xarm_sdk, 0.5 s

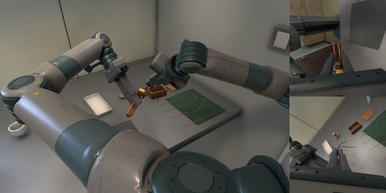R 605 337 219, 56 49 -67, -6 -78 -63, 9. L 531 387 172, -41 -56 -72, 52 50 -69, 27. Camera -44 280 609, 81 10 -57, 11 -99 -2
right.set_servo_cartesian([604.9, 336.9, 219.0, -136.7, -23.8, -25.6])
right.set_gripper_position(58)
left.set_servo_cartesian([530.5, 387.0, 172.5, -136.2, 4.7, 138.6])
left.set_gripper_position(176)

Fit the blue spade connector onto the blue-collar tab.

right.set_servo_cartesian([601.9, 336.8, 217.1, -136.7, -23.8, -25.5])
right.set_gripper_position(0)
left.set_servo_cartesian([530.5, 386.9, 172.8, -136.2, 4.8, 138.6])
left.set_gripper_position(0)
